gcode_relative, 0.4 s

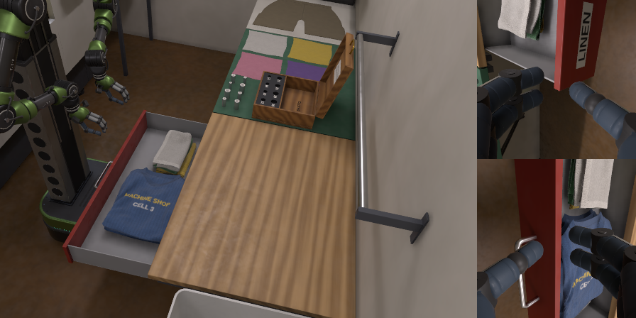R 209 -115 872, 71 10 -70, 69 10 72, 23, tips 0 -21 145, 12 19 146, -12 19 146. L 218 114 872, 71 -4 -70, -70 4 -72, 23, tips 0 20 145, 12 -20 146, -12 -19 147. Base. Camera 977 -1344 2128, -8 70 -71, 98 20 9

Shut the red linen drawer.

T1 G91 G1 X-0.6 Y0.3 Z0.2 A0.0 B0.0 C0.0 S22.8
T2 G91 G1 X-0.6 Y0.3 Z0.2 A0.0 B0.0 C0.0 S22.8
M100 (base) 0.1 0.0 0.0
